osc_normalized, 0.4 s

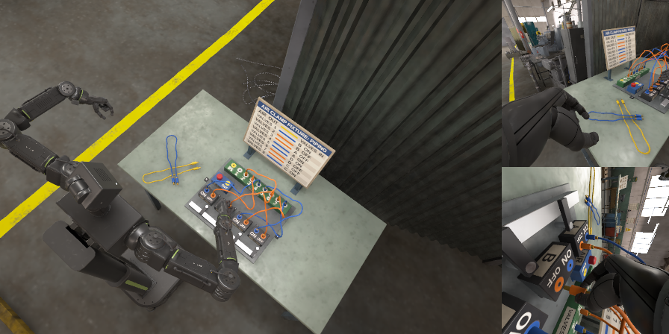R 467 -269 92, 70 -16 -69, 20 98 -3, 2, tips 12 30 104, 13 50 105, 6 38 53, -8 36 47, -18 35 43. L 373 419 316, -15 -55 -82, -97 26 0, 14, tips 12 -20 104, 13 -58 105, 5 -36 62, -8 -34 55, -18 -33 50. Base. Camera 52 -545 1652, 38 19 -90, 63 -77 10

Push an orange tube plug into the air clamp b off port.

[-0.008, 0.017, -0.053, 0.000, 0.000, 0.000, 1.00, 0.000, 0.000, 0.000, 0.000, 0.000, 0.000, 0.000, 0.000, 0.000, 0.000, 0.000, 0.000, 0.000, 0.000, 0.000, 0.000, 0.000, 0.000, 0.000, 0.000, 0.000, 0.64, 0.000, 0.000, 0.000, 0.000, 0.000, 0.000, 0.000, 0.000, 0.000, 0.000, 0.000, 0.000, 0.000, 0.000, 0.000, 0.000, 0.000, 0.000]
